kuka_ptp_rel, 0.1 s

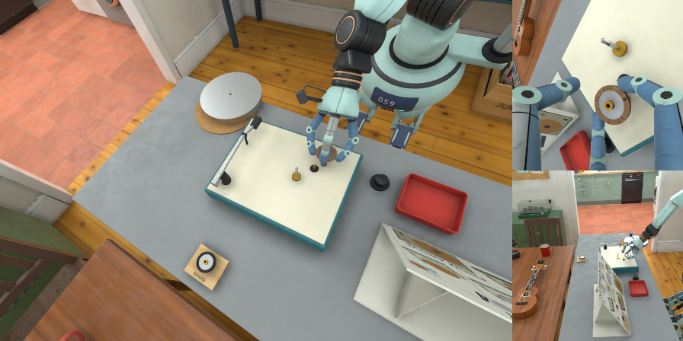R joints 21 4 135 118 27 42, 463 -90 126, 72 10 -68, -68 -10 -73, 53, tips 0 -32 147, 30 19 147, -30 19 147. Torso joints 155. Base. Camera 767 -16 625, -34 -35 -87, -51 85 -15

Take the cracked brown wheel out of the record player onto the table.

PTP_REL {A1 0.01, A2 -0.13, A3 0.02, A4 -0.23, A5 -0.04, A6 0.25}
GRIP(36.8)
SET_middle({middle_x 1.1, middle_y 0.3, middle_z -0.4})
